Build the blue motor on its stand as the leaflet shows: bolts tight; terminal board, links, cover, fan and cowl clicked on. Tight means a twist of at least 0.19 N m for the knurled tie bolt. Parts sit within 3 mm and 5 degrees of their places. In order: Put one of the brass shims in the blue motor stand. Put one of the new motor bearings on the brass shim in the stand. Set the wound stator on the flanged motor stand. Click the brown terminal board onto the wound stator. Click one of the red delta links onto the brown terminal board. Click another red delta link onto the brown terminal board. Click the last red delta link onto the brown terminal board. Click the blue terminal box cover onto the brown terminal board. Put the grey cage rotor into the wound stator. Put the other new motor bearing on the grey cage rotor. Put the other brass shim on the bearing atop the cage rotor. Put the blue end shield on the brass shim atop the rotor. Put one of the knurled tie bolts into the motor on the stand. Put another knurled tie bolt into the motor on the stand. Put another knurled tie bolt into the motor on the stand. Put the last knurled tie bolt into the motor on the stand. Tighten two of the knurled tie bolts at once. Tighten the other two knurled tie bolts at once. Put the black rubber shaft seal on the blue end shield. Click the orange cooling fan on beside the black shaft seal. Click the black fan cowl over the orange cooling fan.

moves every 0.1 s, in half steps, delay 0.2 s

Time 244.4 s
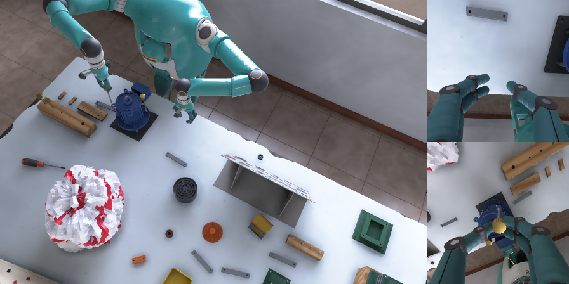C562 R395798468500600499440501580015t500484645i512517647m488515646e348745526 L479842459500600500411500546029t500524645i512477646m488477646e552769459

R500510500501500497500
R500510500
R500510500
R500512500
R500510500
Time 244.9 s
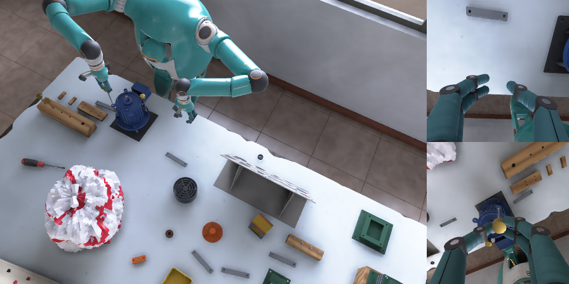C562 R395800468502600500441501581015t500484645i512517647m488515646e347747526 L479842459500600500411500546029t500524645i512477646m488477646e552769459

R500508500
R500506500
hold
hold
Rt500514494i500485494
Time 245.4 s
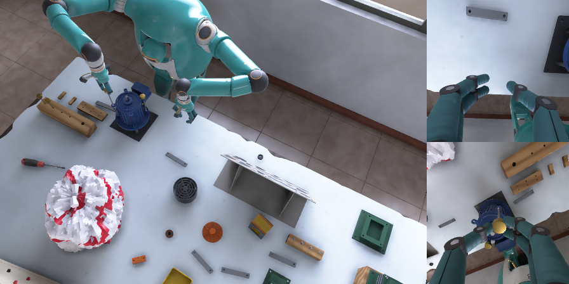C562 R395803468502600500441501581015t500484645i512517647m488515646e346748525 L479842459500600500411500546029t500524645i512477646m488477646e552769459

hold
R500504500
R500510500
R500526500
R500542500
R501552502
R500556500e495520496
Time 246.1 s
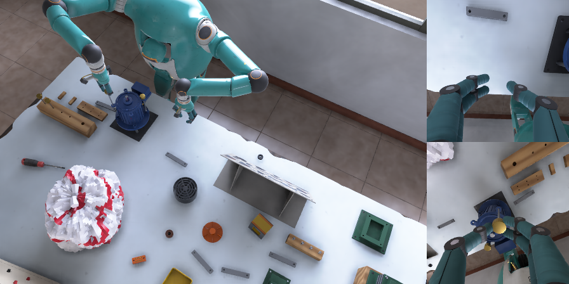C562 R395806468501600500441501581015t500484645i512517647m488515646e346749525 L479842459500600500411500546029t500524645i512477646m488477646e552769459

R501558502
R501556502
R501546502
R500530500
R500516500
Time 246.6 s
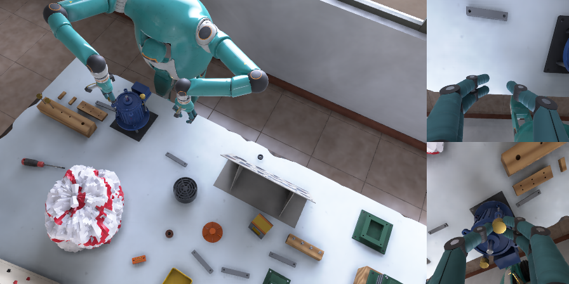C562 R395821468501600500441501581015t500484645i512517647m488515646e345756523 L479842459500600500411500546029t500524645i512477646m488477646e552769459

R500508500
hold
hold
hold
hold
